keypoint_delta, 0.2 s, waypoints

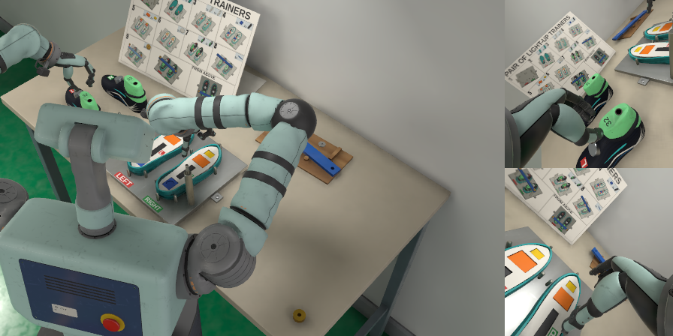R -123 1089 984, 0 100 0, 70 0 72, 59, tips 13 -11 103, 13 85 105, 5 37 63. L -448 1083 1184, 7 99 -10, -81 0 -59, 25, tips 13 -21 104, 18 -58 105, 3 -58 106. Base. Camera 1195, 1 77 64, 100 -1 0

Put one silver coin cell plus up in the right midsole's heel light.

R530500510505500516495500484t500513497i499491494m500500500 L501500500486501490512501510t500511500i500489500m500489500 B500500500
